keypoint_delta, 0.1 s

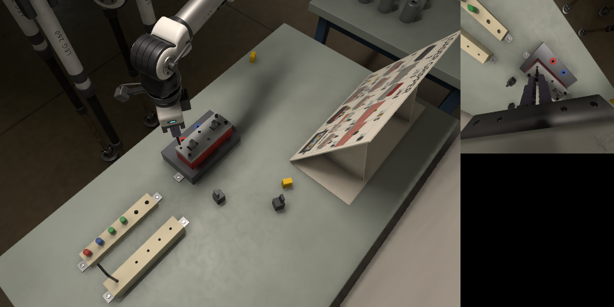R -139 651 443, 0 100 0, -26 0 97, 8. Base. Camera 823, -1 87 50, 100 2 0

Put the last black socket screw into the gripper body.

R500502500498500507502500493 B500500500
